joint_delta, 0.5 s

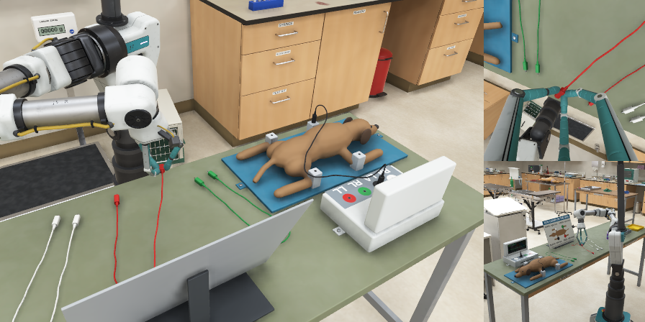R joints 121 72 -108 119 -64 88 -11, 373 -218 112, -16 25 -95, -56 -82 -12, 6, tips 0 -17 198, 1 4 198, -6 3 198. Torso joints 267. Base. Camera 987 -772 728, -45 67 -59, 82 57 3

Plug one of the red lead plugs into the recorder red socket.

R575310559470346429533531t500527489i470480481m533481481 B500500500
